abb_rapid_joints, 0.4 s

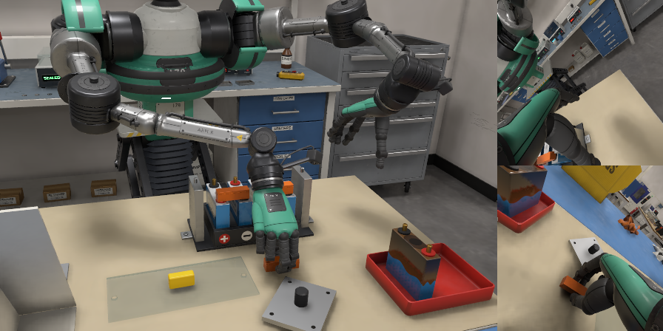R joints 80 5 -92 67 39 -72 82, 600 57 15, 0 1 -100, 98 -17 0, 16, tips 15 29 125, 24 60 126, 7 60 126, -10 41 66, -22 39 60. L joints 111 36 -119 59 129 -116 -160, 491 292 162, -5 -10 -99, 100 2 -5, 96, tips 15 18 120, 21 -108 123, 4 -113 122, -13 -113 118, -27 -105 101. Torso joints 254. Base. Camera 1211 -288 510, -84 37 -40, 40 92 2
T_ROB_R: MoveAbsJ [80.3,4.9,-91.8,66.9,39.3,-72.4,82.2], vmax, fine, tool0;
T_ROB_R: g_MoveTo 15.7;
T_ROB_R: Set_thumb [15.1,28.9,124.6];
T_ROB_R: Set_index [24.3,59.6,125.7];
T_ROB_R: Set_middle [6.7,59.6,125.7];
T_ROB_R: Set_ring [-9.9,40.6,65.9];
T_ROB_R: Set_little [-21.5,38.8,59.8];
T_ROB_L: MoveAbsJ [111.3,36.3,-119.0,59.4,129.2,-115.5,-160.2], vmax, fine, tool0;
T_ROB_L: g_MoveTo 96.0;
T_ROB_L: Set_thumb [14.9,18.1,120.0];
T_ROB_L: Set_index [21.2,-107.5,123.5];
T_ROB_L: Set_middle [4.1,-112.6,122.3];
T_ROB_L: Set_ring [-12.6,-113.0,118.2];
T_ROB_L: Set_little [-27.3,-105.4,101.4];
Set_torso [254.1];
Set_base [0.0,0.0,0.0];

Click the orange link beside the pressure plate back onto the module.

T_ROB_R: MoveAbsJ [82.3,6.0,-89.9,69.8,40.8,-75.5,81.3], vmax, fine, tool0;
T_ROB_R: g_MoveTo 0.0;
T_ROB_R: Set_thumb [18.2,58.3,113.3];
T_ROB_R: Set_index [21.1,46.4,120.4];
T_ROB_R: Set_middle [5.5,47.5,119.3];
T_ROB_R: Set_ring [-9.9,40.6,61.8];
T_ROB_R: Set_little [-20.5,39.8,55.6];
T_ROB_L: MoveAbsJ [111.3,36.3,-119.0,59.6,129.2,-115.5,-160.1], vmax, fine, tool0;
T_ROB_L: Set_thumb [14.9,18.9,119.2];
T_ROB_L: Set_index [20.8,-112.1,120.9];
T_ROB_L: Set_middle [4.0,-112.9,122.1];
T_ROB_L: Set_ring [-12.6,-113.6,117.8];
T_ROB_L: Set_little [-27.7,-107.9,99.1];
